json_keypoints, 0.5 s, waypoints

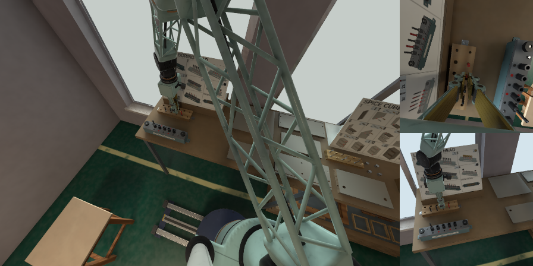R 604 598 71, 0 0 -100, -100 -1 0, 7. Base. Camera 46 233 781, 51 18 -84, 33 -94 0
{"arm": {"points": [603.8, 598.1, 191.4, 617.7, 598.6, 71.5, 590.6, 598.2, 71.4]}, "base": [0.0, 0.0, 0.000]}

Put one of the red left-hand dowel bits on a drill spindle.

{"arm": {"points": [604.1, 598.6, 201.4, 614.2, 598.4, 81.4, 594.2, 598.4, 81.4]}, "base": [0.0, 0.4, 0.000]}
